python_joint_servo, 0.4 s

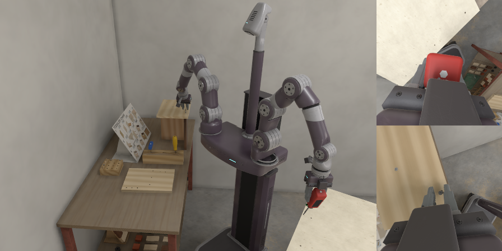R joints 102 11 35 98 -56 22 91, -103 -607 1080, -39 -31 -87, -61 79 -1, 22. L joints 85 2 25 121 1 31 -35, 87 469 1079, 1 1 -100, 77 -64 0, 46. Torso joints 807. Base. Camera 1106 875 1908, -57 -69 -45, -77 64 0
right.servo_j([1.784, 0.194, 0.610, 1.702, -0.985, 0.388, 1.589])
right.gripper.move(0.022)
left.servo_j([1.477, 0.031, 0.444, 2.114, 0.010, 0.543, -0.606])
left.gripper.move(0.046)
torso.move(0.807)
base.move(0.000, 0.000, 0.000)

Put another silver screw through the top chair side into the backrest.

right.servo_j([1.785, 0.180, 0.515, 1.745, -0.863, 0.428, 1.455])
left.servo_j([1.478, 0.028, 0.443, 2.116, 0.011, 0.544, -0.607])
left.gripper.move(0.036)
